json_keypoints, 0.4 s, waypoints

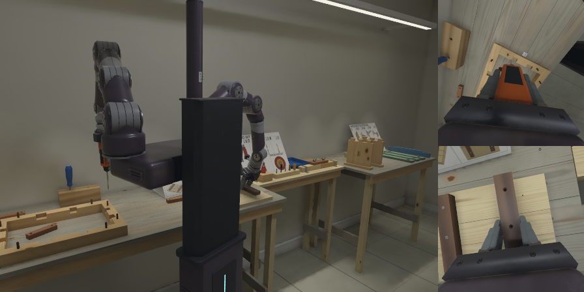R 156 -597 880, 46 -12 -88, -26 -97 0, 37. L 460 37 1095, 1 -1 -100, -100 0 -1, 46. Base. Camera -759 676 1414, 64 -74 -20, -75 -66 2
{"right": {"points": [100.9, -582.9, 986.0, 163.6, -569.4, 880.6, 148.9, -624.8, 880.3]}, "left": {"points": [458.9, 38.5, 1214.8, 426.5, 36.7, 1094.7, 492.7, 37.0, 1095.0]}, "base": [0.0, 0.0, 0.000]}

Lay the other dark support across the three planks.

{"right": {"points": [101.1, -582.5, 980.1, 158.8, -587.4, 874.5, 153.6, -606.7, 874.4]}, "left": {"points": [459.3, 38.7, 1216.6, 431.8, 37.1, 1096.5, 488.1, 37.4, 1096.8]}, "base": [0.2, 0.9, 0.001]}
